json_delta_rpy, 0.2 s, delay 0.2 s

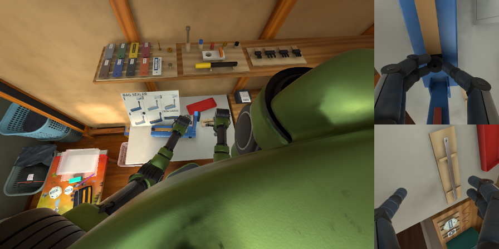R 320 -393 113, 33 -23 -92, 80 -45 40, 102, tips 0 -60 145, 12 59 146, -12 59 146. L 413 -188 93, -6 4 -100, 74 -67 -7, 17, tips 0 17 145, 12 -18 146, -12 -17 146. Base. Head -27 66. Camera 85 -29 997, 36 -19 -91, -46 -89 0

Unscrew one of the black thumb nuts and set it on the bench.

{"left": {"position": {"x": 0.5, "y": 0.5, "z": -0.3}, "rotation": {"roll": 0.1, "pitch": 0.1, "yaw": 7.2}, "grip": 0.02, "thumb": {"thumb_x": 0.0, "thumb_y": -1.1, "thumb_z": -0.5}, "index": {"index_x": 0.0, "index_y": 1.0, "index_z": -0.1}, "middle": {"middle_x": 0.0, "middle_y": 1.0, "middle_z": -0.2}}}
